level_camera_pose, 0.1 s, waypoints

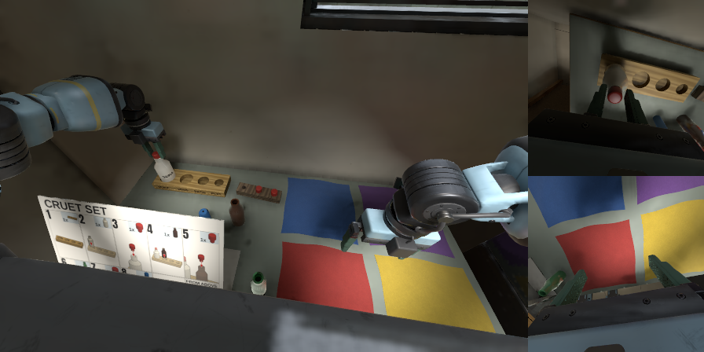R 241 424 165, 0 100 0, 99 0 -14, 110. L -383 457 520, 1 100 0, 99 -1 -14, 32. Base. Head 8 48. Camera 1407, 0 74 67, 100 0 0
R560606291500600500599500486110 L404614380501600500599499486032 B500500500 E500500

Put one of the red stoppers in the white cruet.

L404614380501600499599499486032 E498500
